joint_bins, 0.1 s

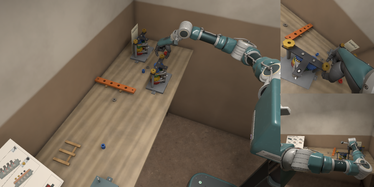R joints 41 65 -29 85 64 -64 9, 599 -437 152, 2 0 -100, 100 -2 2, 25, tips 13 20 124, 15 75 125, 7 43 69, -10 41 60, -21 39 54. Torso joints 751. Base. Camera 316 546 924, 27 -62 -74, -92 -40 0

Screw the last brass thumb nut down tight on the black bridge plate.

130 129 129 128 129 125 127 75 128 125 128 128 131 128 129 128 129 128 128 128 128 128 129 128 128 128 128
